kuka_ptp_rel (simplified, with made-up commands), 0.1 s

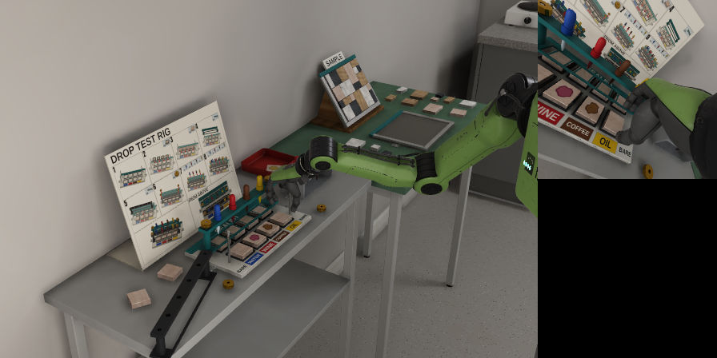R joints 19 32 90 -82 40, 551 -454 61, -1 -13 -99, 71 -70 9, 49, tips 15 15 124, 24 79 125, 6 79 125, -10 40 66. Torso joints 767. Base. Camera 808 1091 972, -12 -87 -47, -99 14 0

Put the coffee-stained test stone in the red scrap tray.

PTP_REL {A1 2.18, A2 -1.66, A3 -0.58, A4 -1.18, A5 -0.20}
GRIP(49.8)
